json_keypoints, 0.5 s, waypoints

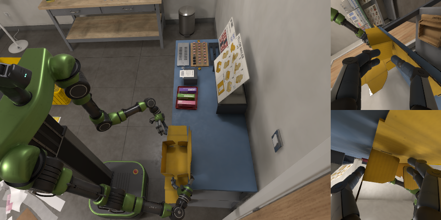R 589 -63 842, -17 86 -47, -89 -34 -31, 94, tips 0 -56 145, 12 55 146, -12 55 147. L 467 233 852, 31 -92 -25, 44 37 -81, 23, tips 0 20 144, 12 -20 146, -12 -20 145. Base. Camera 620 -424 2155, -10 54 -83, 100 4 -9
{"right": {"points": [609.4, -166.6, 898.6, 640.3, -43.4, 859.2, 538.4, -82.4, 824.2], "thumb": [0.0, -56.3, 145.4], "index": [11.5, 55.4, 146.4], "middle": [-11.5, 55.1, 147.0]}, "left": {"points": [429.1, 342.9, 882.2, 476.4, 241.1, 834.5, 457.2, 224.9, 869.7], "thumb": [0.0, 19.9, 144.0], "index": [11.5, -20.4, 145.8], "middle": [-11.5, -20.3, 145.5]}, "base": [0.0, 0.0, 0.000]}

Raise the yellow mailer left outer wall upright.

{"right": {"points": [606.1, -165.6, 892.2, 637.8, -42.2, 853.9, 537.0, -81.8, 815.4], "thumb": [0.0, -53.7, 146.2], "index": [11.5, 61.1, 146.1], "middle": [-11.5, 55.5, 146.9]}, "left": {"points": [396.0, 368.6, 851.7, 457.0, 266.0, 824.8, 454.8, 263.3, 872.5], "thumb": [0.0, 23.3, 145.3], "index": [11.5, -21.7, 146.7], "middle": [-11.5, -21.6, 146.4]}}
